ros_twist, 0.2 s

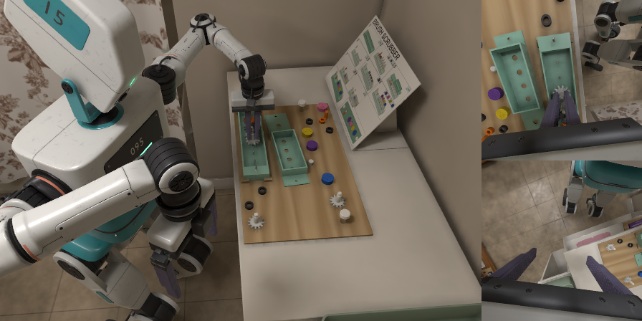R 400 -184 284, 0 0 -100, 0 100 0, 128. L 274 381 66, 0 0 -100, -88 -48 0, 13. Base. Camera 641 -458 926, -30 61 -73, 91 42 -2

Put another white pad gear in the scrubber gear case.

right_twist: {linear: {x: 0.000, y: 0.000, z: 0.000}, angular: {x: 0.00, y: 0.00, z: 0.00}}
right_gripper: {position: 0.128}
left_twist: {linear: {x: -0.001, y: 0.000, z: -0.012}, angular: {x: 0.00, y: 0.00, z: 0.00}}
left_gripper: {position: 0.000}
cmd_vel: {linear: {x: 0.000, y: 0.000}, angular: {z: 0.00}}
